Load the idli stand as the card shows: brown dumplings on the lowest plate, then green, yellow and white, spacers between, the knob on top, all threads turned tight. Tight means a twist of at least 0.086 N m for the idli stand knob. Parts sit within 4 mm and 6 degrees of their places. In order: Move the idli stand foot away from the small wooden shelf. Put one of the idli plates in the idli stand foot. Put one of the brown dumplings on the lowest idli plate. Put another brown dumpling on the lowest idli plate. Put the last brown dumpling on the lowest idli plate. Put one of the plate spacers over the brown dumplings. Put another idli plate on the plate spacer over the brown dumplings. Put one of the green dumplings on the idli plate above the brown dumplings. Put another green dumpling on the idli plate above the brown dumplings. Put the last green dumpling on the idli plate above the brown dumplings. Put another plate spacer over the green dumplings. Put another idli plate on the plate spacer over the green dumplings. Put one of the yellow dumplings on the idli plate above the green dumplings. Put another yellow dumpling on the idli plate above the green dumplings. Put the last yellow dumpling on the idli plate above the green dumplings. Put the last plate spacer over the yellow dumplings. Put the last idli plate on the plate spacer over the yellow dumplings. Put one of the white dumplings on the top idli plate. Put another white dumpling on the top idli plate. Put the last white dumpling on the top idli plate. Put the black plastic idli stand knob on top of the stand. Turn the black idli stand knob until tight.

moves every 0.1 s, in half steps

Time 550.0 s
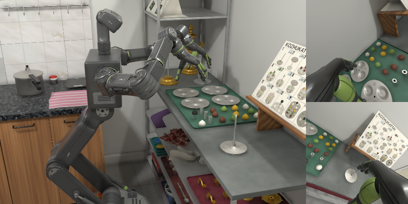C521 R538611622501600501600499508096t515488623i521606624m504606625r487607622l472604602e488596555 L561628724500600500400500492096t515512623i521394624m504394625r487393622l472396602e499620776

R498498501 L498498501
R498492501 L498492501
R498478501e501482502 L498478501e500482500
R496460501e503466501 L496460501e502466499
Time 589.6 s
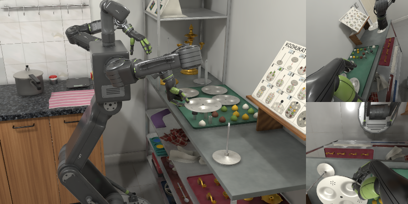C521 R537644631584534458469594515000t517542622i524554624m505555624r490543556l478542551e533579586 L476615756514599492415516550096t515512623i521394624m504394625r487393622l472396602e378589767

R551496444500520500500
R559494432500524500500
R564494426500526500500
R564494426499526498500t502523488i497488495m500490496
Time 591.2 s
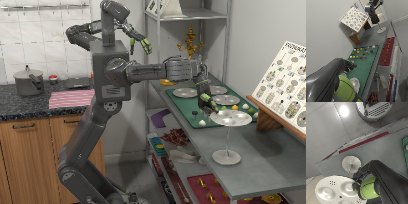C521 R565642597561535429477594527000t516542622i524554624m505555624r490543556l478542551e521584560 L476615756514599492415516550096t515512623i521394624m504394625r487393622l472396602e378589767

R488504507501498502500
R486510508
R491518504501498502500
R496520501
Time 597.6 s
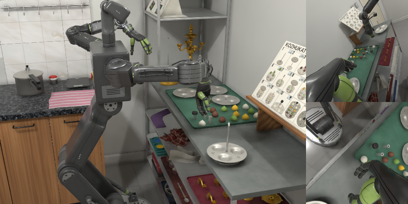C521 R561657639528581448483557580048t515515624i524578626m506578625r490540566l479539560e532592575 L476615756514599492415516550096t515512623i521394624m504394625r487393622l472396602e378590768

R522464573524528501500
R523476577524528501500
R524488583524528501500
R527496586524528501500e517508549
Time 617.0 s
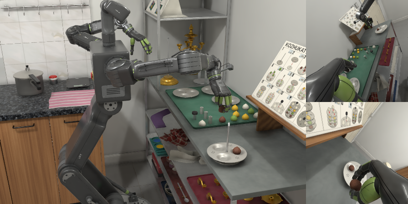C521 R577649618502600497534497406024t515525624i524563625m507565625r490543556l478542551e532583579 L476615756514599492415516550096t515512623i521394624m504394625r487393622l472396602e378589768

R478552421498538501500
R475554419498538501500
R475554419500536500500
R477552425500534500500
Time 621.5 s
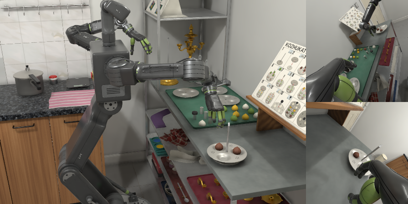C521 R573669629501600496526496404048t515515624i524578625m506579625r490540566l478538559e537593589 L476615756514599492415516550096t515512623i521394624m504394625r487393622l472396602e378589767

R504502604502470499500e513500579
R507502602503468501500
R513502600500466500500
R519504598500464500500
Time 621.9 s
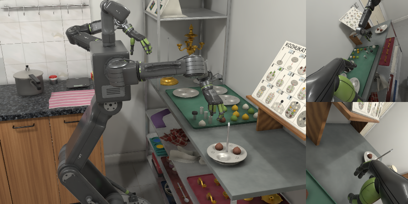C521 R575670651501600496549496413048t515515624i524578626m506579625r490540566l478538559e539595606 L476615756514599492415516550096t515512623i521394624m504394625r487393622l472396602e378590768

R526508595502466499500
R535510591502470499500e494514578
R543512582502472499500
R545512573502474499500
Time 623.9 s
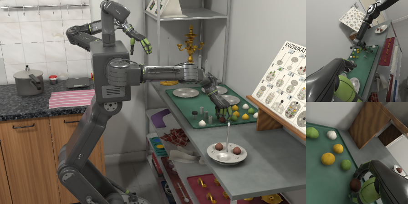C521 R590686677502600498574497432035t515521624i524571626m506572625r490540566l478538559e536610632 L476615756514599492415516550096t515512623i521394624m504394625r487393622l472396602e378590768

Ri500494500m500495500e499516496
R499500496t500504500i500494500m500495500
R499502496t500499500i500494500m501500500
Ri500497500m500501500
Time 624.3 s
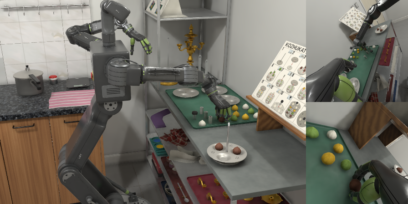C521 R590686677502600498574497432030t516522625i524566626m506568626r490540566l478538559e536612631 L476615756514599492415516550096t515512623i521394624m504394625r487393622l472396602e378589767

Rt500505499m500498499
Rt500511498i499497499m500495499r500500497l501501498
R499496496t500507499i499499499m500497499
R499480496i500498499r500500497l501501497
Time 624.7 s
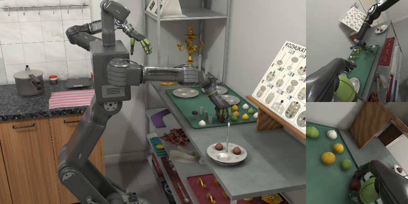C521 R590686677502600498574497432028t515524624i523565626m506568625r490540563l479539557e536612631 L476615756514599492415516550096t515512623i521394624m504394625r487393622l472396602e378589768

R498462494t501506499i500497499m500497499r500500497
R489442483t501507499m500496499l500500498
R474432467r500500497l500500498
R458448441t500509498i499495499m500495499r500500497l500500498
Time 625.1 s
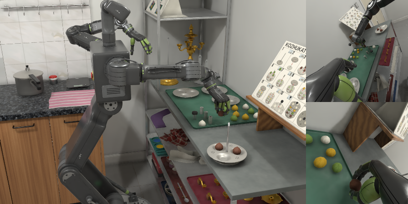C521 R586674672503600498574497433027t516524624i524565625m507567625r490540560l479540555e538605624 L476615756514599492415516550096t515512623i521394624m504394625r487393622l472396602e378589768

R444472423t500510498l500501498
R438486412t500511498i499495499r500501497l500501498e506468403
R436488413m499495498l500501498
R434488414t501511498i499494499m499494498l500501498
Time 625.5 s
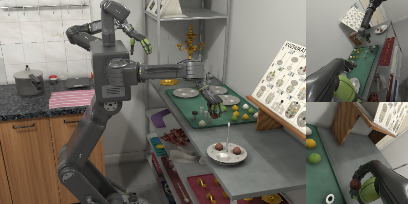C521 R573671654503600498574496433025t515526624i523564625m506567625r490541557l478541552e540598604 L476615756514599492415516550096t515512623i521394624m504394625r487393622l472396602e378589768

R436490413499498503500i499493498r500501499
R438490412
R441490409e478482416
R446490405500500500500r499501499
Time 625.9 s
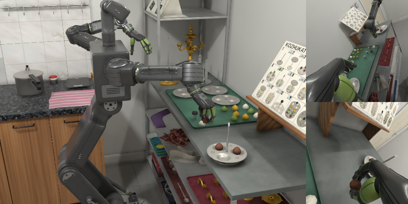C521 R562669638503600498575497433024t516526624i523563625m506566625r490542557l478541551e536595585 L476615756514599492415516550096t515512623i521394624m504394625r487393622l472396602e378589768

R456490403
R467492397
R479492395499498503500
R491494394e431496400
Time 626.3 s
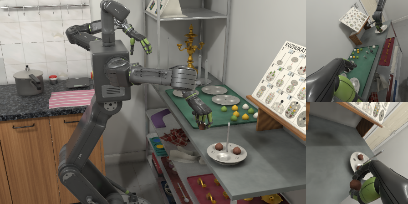C521 R555668614503600498575497434023t516526624i523563625m506565625r490542556l478541551e526594564 L476615756514599492415516550096t515512623i521394624m504394625r487393622l472396602e378589767

R505496395500496500500e423496407
R519496398500496500500e417510412
R530498400500496500500e418524427
R542500402498494501500e422528438
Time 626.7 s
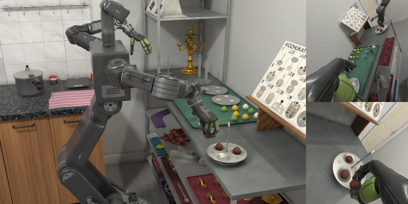C521 R559667592502600498577497437023t516526624i523563625m506565625r490542556l478541551e509596545 L476615756514599492415516550096t515512623i521394624m504394625r487393622l472396602e378589767

R548500408500494500500e439516459
R554500417500496500500
R554500428499496498500t500511497i500496499r500501500
R544502447
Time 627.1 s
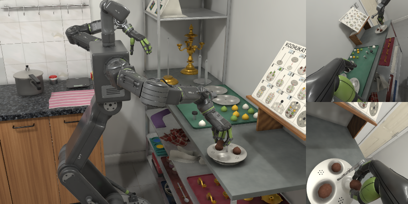C521 R571668575502600498580497439023t516526624i523563625m506565625r490543556l478541551e498599538 L476615756514599492415516550096t515512623i521394624m504394625r487393622l472396602e378589768

R529500465499498498500
R513498484
hold
R500498500
hold
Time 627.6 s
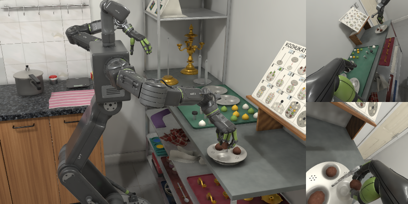C521 R573668572503600498580496440023t515527624i524563625m506566625r490543556l478541551e497599538 L476615756514599492415516550096t515512623i521394624m504394625r487393622l472396602e378589768

hold
hold
R501500502
R501500504
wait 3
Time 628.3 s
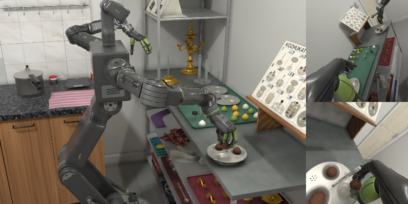C521 R573668572503600498580496440023t515527624i524563625m506566625r490543556l478541551e498599538 L476615756514599492415516550096t515512623i521394624m504394625r487393622l472396602e378589768

R499514503
R498530507501500502500
R498542507
R498546505
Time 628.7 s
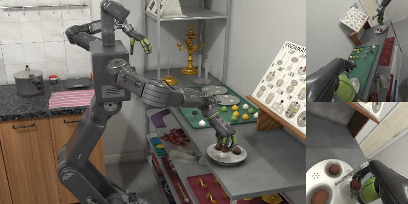C521 R573674573502600498580497440023t515527624i524563625m506566625r490543556l478541551e500600539 L476615756514599492415516550096t515512623i521394624m504394625r487393622l472396602e378589768

R499542503
R499532503
R498518501
Rt500507498m500496499
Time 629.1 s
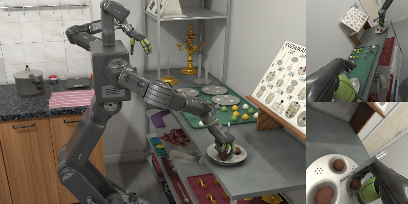C521 R573681574502600498580497440022t515527624i524563625m506566625r490543556l478541551e502602540 L476615756514599492415516550096t515512623i521394624m504394625r487393622l472396602e378589768

R500498500t500502500i500499500m500499500
Rt500499500i500501500m500501500
Rt500497500i500503500m500503500
hold
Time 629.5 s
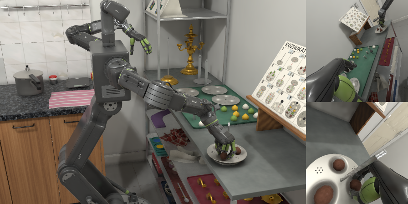C521 R573681574502600498580497440026t515525624i524564625m506567625r490543556l478541551e502602540 L476615756514599492415516550096t515512623i521394624m504394625r487393622l472396602e378589768

hold
Rt501497500i500503500m500501500
R500496500i500503500m500501500
R500494500t501494500i500510500m500504500r500499501l500499501
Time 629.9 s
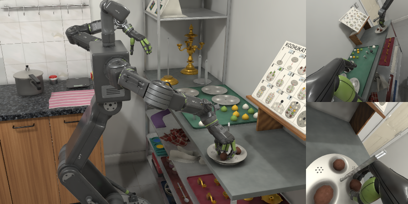C521 R573681574502600498580497440030t515523624i524566625m506569625r490543556l478541551e502602540 L476615756514599492415516550096t515512623i521394624m504394625r487393622l472396602e378589768

R501490502t500493501i500510501m500504500r500500503l501498503
R500488500t500495501r500498506l501498505
R500492500t499499500i500501500m500502500r500499503l501499503
Rt500502500r500497504l500500502
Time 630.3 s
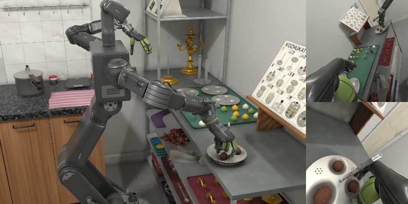C521 R573679574502600498580497440042t515517625i524576626m506573625r490541561l479539555e501601540 L476615756514599492415516550096t515512623i521394624m504394625r487393622l472396602e378589768

Rr500498503l500500502
Ri500499500
R500496500r500500502
R500488500l501500502
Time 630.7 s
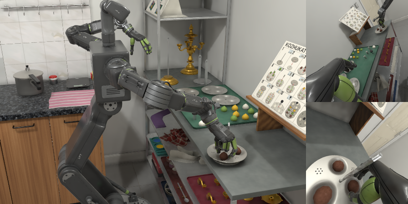C521 R573679574502600498580497440040t515519624i524574625m506574625r490539564l478539557e501601540 L476615756514599492415516550096t515512623i521394624m504394625r487393622l472396602e378589768

R500476500r500501502
R500460500
R500452500l500500501
R495460498
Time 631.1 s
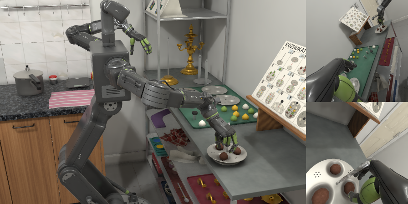C521 R573672574502600498580497440040t515519624i524574625m506574625r490540566l479539559e499600539 L476615756514599492415516550096t515512623i521394624m504394625r487393622l472396602e378589768

R493472498
R495486498
hold
hold
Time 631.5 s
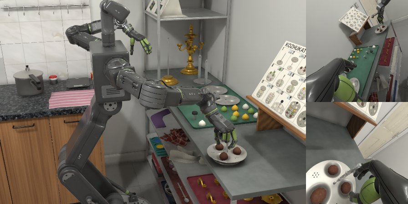C521 R572668573502600498580497440040t515519624i524574625m506574625r490540566l479539559e497600538 L476615756514599492415516550096t515512623i521394624m504394625r487393622l472396602e378589768

hold
R503514503
R506530504
R503540503
